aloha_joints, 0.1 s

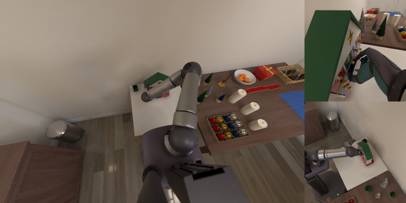R joints 25 80 48 109 50 -88 20, 550 -1 148, 62 1 -79, 1 -100 0, 35, tips 15 12 124, 16 79 125, 7 45 63, -10 43 56, -22 42 51. Torso joints 807. Base. Camera 8 141 935, 49 -9 -87, -19 -98 0
[0.434, 1.405, 0.836, 1.905, 0.873, -1.530, 0.346, 0.36, 0.015, 0.012, 0.124, 0.016, 0.079, 0.125, 0.007, 0.045, 0.063, -0.010, 0.043, 0.056, -0.022, 0.042, 0.051, 0.807, 0.000, 0.000, 0.000]

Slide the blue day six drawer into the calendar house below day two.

[0.415, 1.416, 0.838, 1.943, 0.870, -1.575, 0.407, 0.47, 0.014, 0.005, 0.124, 0.016, 0.087, 0.125, 0.007, 0.044, 0.070, -0.010, 0.040, 0.061, -0.021, 0.039, 0.055, 0.807, 0.000, 0.000, 0.000]
